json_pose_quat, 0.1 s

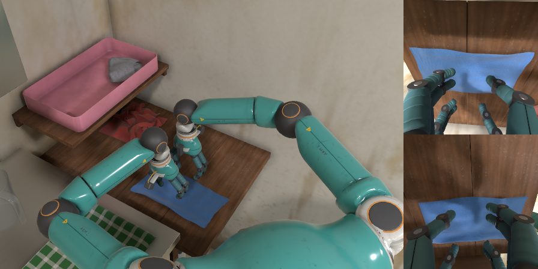R 555 41 885, -2 -1 -100, -74 -67 2, 55, tips 0 -37 145, 12 36 146, -12 36 147. L 497 112 885, 9 -17 -98, 75 66 -4, 56, tips 0 37 146, 12 -36 147, -12 -36 147. Base. Camera -285 261 1848, 70 -22 -68, -28 -96 2
{"right": {"position": [0.555, 0.041, 0.885], "rotation": [0.009, 0.914, -0.406, -0.009], "gripper": 0.055, "thumb": [0.000, -0.037, 0.145], "index": [0.012, 0.036, 0.146], "middle": [-0.012, 0.036, 0.147]}, "left": {"position": [0.497, 0.112, 0.885], "rotation": [0.078, 0.410, 0.907, -0.060], "gripper": 0.056, "thumb": [0.000, 0.037, 0.146], "index": [0.012, -0.036, 0.147], "middle": [-0.012, -0.036, 0.147]}, "base": [0.000, 0.000, 0.000]}

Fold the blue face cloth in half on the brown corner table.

{"right": {"position": [0.550, 0.044, 0.860], "rotation": [0.008, 0.913, -0.407, -0.009], "gripper": 0.056}, "left": {"position": [0.494, 0.115, 0.861]}}
